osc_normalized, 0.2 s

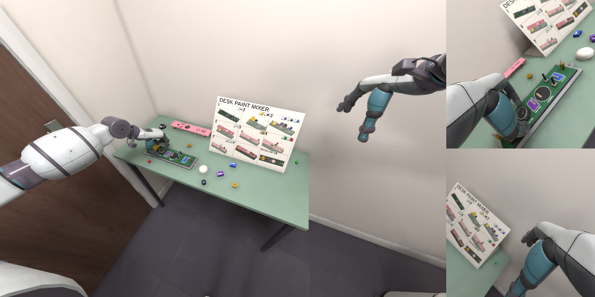R 616 -319 371, 0 0 -100, 100 0 0, 119, tips 21 -14 152, 30 130 154, 6 130 155. L 680 437 38, 2 0 -100, -85 53 -2, 25, tips 22 -26 153, 22 -90 155, 8 -54 84. Base. Head 9 48. Camera 192 12 646, 67 11 -74, 16 -99 0

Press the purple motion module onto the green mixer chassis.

[0.000, 0.000, 0.000, 0.000, 0.000, 0.000, -1.00, 0.000, 0.000, 0.000, 0.000, 0.000, 0.000, 0.000, 0.000, 0.000, 0.000, 0.000, 0.000, 0.000, 0.000, 0.000, 0.56, -0.007, -0.006, 0.000, -0.004, 0.006, 0.001, 0.000, 0.000, 0.035, 0.000, 0.000, 0.000, 0.000, 0.000]
